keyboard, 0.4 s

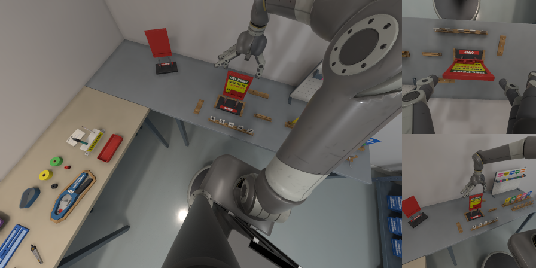R 200 496 529, 0 100 0, -93 0 36, 139, tips 0 -82 176, 30 124 157, 0 80 178, -30 124 158. Base. Camera 816, 0 93 36, 100 0 0

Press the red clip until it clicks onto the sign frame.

> r1 x31 thumb 0 9 0 middle 0 -15 -1
